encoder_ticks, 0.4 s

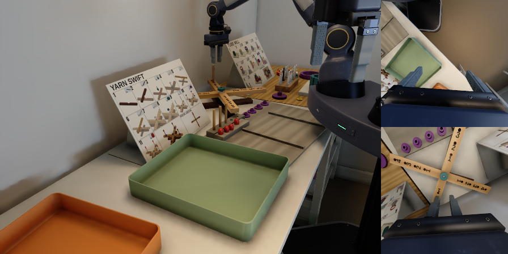R joints 35 31 -12 72 -9 63 24, 414 -582 220, 0 0 -100, 91 42 0, 24. L joints 3 8 0 87 -20 84 -1, 419 324 405, 0 0 -100, 0 100 0, 110. Torso joints 595. Base. Camera 749 803 540, -13 -90 -42, -99 16 -3
2445,2402,1908,2866,1948,2770,2318,24,2085,2139,2051,3038,1818,3008,2036,110,595,0,0,2048

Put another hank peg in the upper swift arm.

2292,2338,1896,3075,1895,2670,2495,24,2085,2139,2051,3038,1819,3008,2035,110,595,0,0,2048
